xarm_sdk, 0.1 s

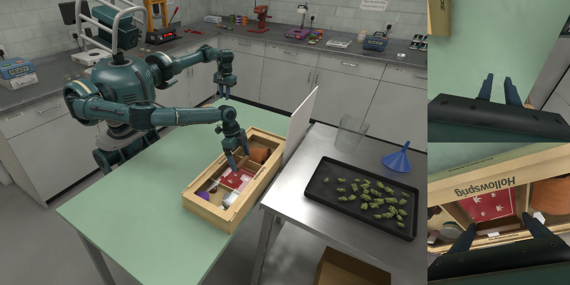R 614 47 94, 38 -1 -93, 1 100 0, 98. L 329 367 171, 0 -1 -100, -100 -1 0, 25. Base. Camera 964 -664 763, -45 67 -59, 83 56 0
right.set_servo_cartesian([614.1, 47.4, 94.3, -179.8, 22.1, 179.6])
right.set_gripper_position(759)
left.set_servo_cartesian([328.8, 367.4, 171.4, 179.8, -0.3, -89.4])
left.set_gripper_position(192)
base.move(0.0, 0.0, 0.0)

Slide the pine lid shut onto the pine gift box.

right.set_servo_cartesian([614.4, 59.3, 94.3, -179.9, 22.2, 179.7])
right.set_gripper_position(755)
left.set_servo_cartesian([328.7, 367.7, 171.2, 179.8, -0.4, -89.4])
